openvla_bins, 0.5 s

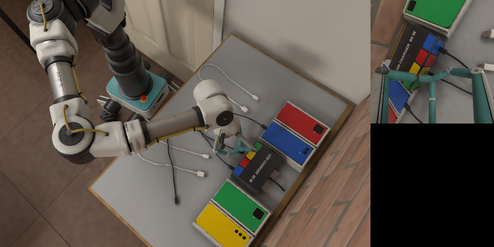R 195 102 967, 44 60 67, -63 -32 71, 0, tips 0 -3 164, 6 3 166, -5 3 166. Camera 955, -6 -36 -93

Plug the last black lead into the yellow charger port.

122 130 136 133 120 126 0 128 123 131 134 132 132 121 132 133
